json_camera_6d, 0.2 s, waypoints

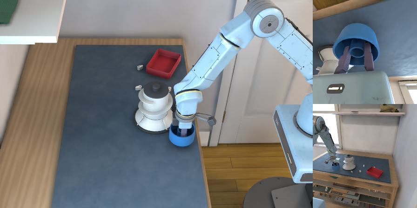R 94 106 1475, -4 72 69, 5 69 -72, 33. Base. Camera 1158, 4 -72 -69
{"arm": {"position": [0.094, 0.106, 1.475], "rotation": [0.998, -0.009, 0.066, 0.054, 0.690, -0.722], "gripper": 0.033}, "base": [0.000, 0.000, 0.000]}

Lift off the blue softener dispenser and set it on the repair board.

{"arm": {"position": [0.093, 0.119, 1.487], "rotation": [0.998, -0.007, 0.067, 0.053, 0.691, -0.721], "gripper": 0.001}, "base": [0.000, 0.000, 0.000]}
